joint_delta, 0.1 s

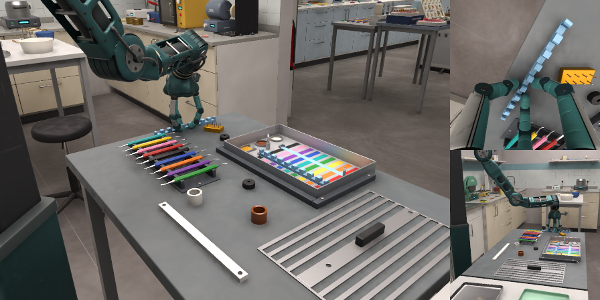R joints 17 28 65 37 -77 112, 561 -79 16, 0 0 -100, -67 -74 0, 26, tips 0 -21 153, 18 10 153, -19 11 152. Torso joints 819. Base. Camera -418 -412 402, 89 19 -42, 20 -98 -2

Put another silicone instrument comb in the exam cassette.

R500500501500500500498t500502500i498499500m501499500 B500500500
